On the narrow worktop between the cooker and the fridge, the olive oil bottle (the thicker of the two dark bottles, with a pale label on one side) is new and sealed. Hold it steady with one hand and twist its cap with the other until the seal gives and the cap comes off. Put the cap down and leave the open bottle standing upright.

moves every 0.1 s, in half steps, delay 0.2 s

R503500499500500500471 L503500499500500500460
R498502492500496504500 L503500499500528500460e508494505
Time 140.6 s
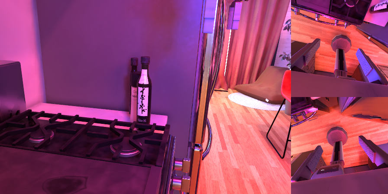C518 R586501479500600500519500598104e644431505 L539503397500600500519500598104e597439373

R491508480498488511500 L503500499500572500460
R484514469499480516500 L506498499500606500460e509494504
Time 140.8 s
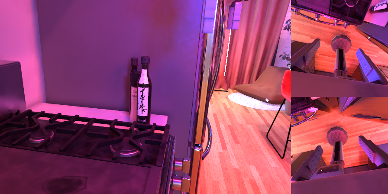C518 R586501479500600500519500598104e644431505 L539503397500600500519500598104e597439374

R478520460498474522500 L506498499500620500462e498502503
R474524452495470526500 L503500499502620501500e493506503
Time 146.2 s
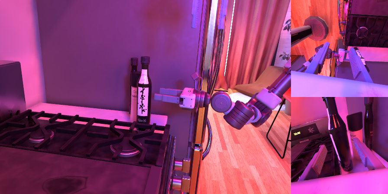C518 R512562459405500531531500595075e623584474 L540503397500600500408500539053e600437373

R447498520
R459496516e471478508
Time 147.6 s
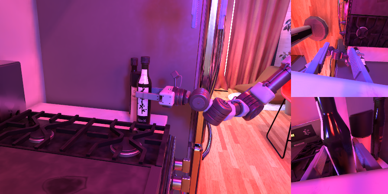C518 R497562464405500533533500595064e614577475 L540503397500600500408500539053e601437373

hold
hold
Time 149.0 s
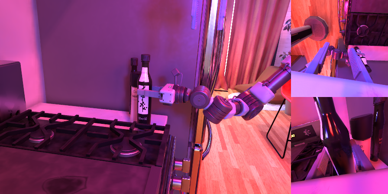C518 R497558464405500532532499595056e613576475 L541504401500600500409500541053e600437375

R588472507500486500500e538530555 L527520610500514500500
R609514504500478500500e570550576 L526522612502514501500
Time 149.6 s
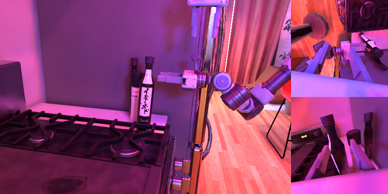C518 R514546464402500521521500598056e622582487 L547509430500600500415500552053e599442392

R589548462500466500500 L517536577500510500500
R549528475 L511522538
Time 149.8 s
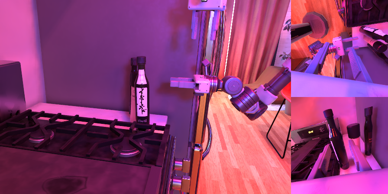C518 R528552462400500508508500600045e632586497 L550512443500600499418500557053e600444401

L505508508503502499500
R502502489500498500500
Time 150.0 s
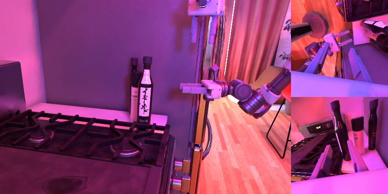C518 R537557459400500496496500600042e641586506 L551516452500600499420501560053e601448408

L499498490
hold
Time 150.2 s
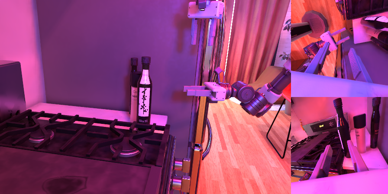C518 R539558458400500493493500600042e643586507 L552517454500600499420501561053e600448409

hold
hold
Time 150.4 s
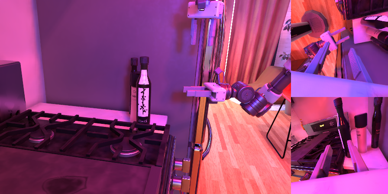C518 R539558457400500493493500600042e643586508 L551517453500600500421500561053e600448408

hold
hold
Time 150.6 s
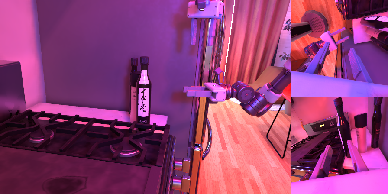C518 R539559457400500492492500600042e643586508 L551517453500600500421500561053e600448408

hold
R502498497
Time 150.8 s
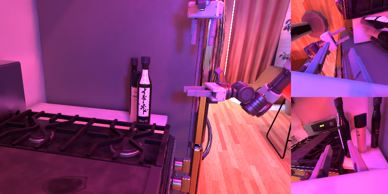C518 R539559458400500492492500600042e643586508 L552517454500600500421500561053e600448408

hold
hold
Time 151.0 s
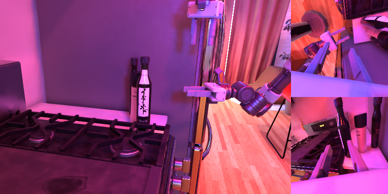C518 R539559457400500492492500600042e643586508 L551517453500600500421500561053e600448408

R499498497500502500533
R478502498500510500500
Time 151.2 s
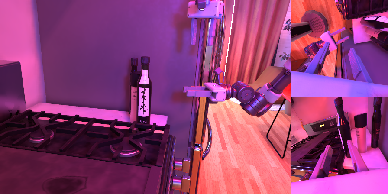C518 R539559457400500492492500600042e643586508 L551517453500600500421500561053e600448408

R450504496500520500500
R424508496500530500500
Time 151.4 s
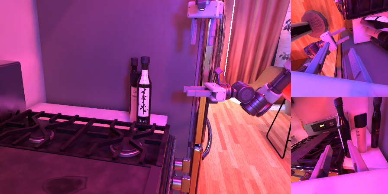C518 R539559458400500493493500600044e643586508 L551517454500600500421500561053e600448408

R411508498500538500500
R403510500502542501500e422484374
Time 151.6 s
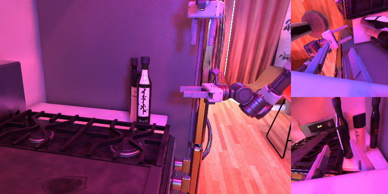C518 R536559458400500496496500600055e640588501 L552517454500600500421500561053e600448408

R401510503502540501500e416468382
R403506511500530500500e421458419
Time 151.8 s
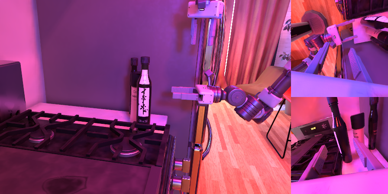C518 R526560458401500511511500599075e634588490 L551517453500600500421500561053e600448408

R404502519498518499500
R420498525
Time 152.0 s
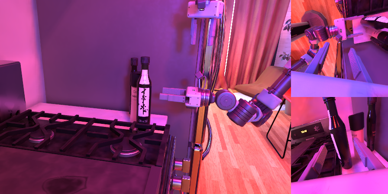C518 R515562458403499524524500597075e626586478 L551517453500600500421500561053e600448408

R438498522500502500500
R467498514
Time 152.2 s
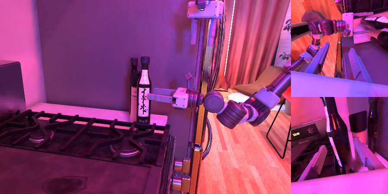C518 R508562459405500530530500595075e619582472 L551517453500600500421500561053e600448408

hold
hold
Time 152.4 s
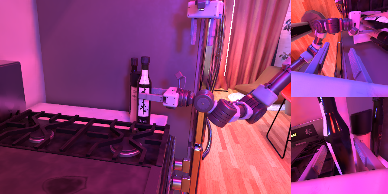C518 R499562462405500532532500595075e616579472 L551517453500600500421500561053e600448408

R504498498501500498467
hold
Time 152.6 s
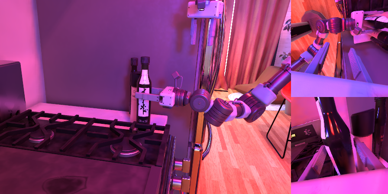C518 R497562463405500532532500595075e615578472 L551517453500600500421500561053e600448408

R503498499500500500500
hold
